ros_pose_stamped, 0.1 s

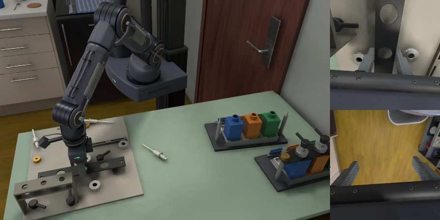R 252 -279 305, 0 0 -100, 0 100 0, 110. L 458 531 47, 0 1 -100, -22 -98 -1, 41. Base. Camera 510 1196 775, -37 -69 -62, -88 47 1
right_pose: {position: {x: 0.2518, y: -0.2791, z: 0.3049}, orientation: {x: 0.000, y: -1.000, z: 0.000, w: 0.001}}
right_gripper: {position: 0.1100}
left_pose: {position: {x: 0.4575, y: 0.5309, z: 0.0470}, orientation: {x: -0.994, y: 0.111, z: 0.000, w: 0.007}}
left_gripper: {position: 0.0407}
base: {forward: 0.0000, left: 0.0000, turn_left: 0.000}

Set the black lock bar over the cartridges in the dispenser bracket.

right_pose: {position: {x: 0.2516, y: -0.2792, z: 0.3048}, orientation: {x: 0.000, y: -1.000, z: 0.000, w: 0.000}}
left_pose: {position: {x: 0.4286, y: 0.5363, z: 0.0777}, orientation: {x: -0.994, y: 0.111, z: 0.000, w: 0.007}}
left_gripper: {position: 0.0312}
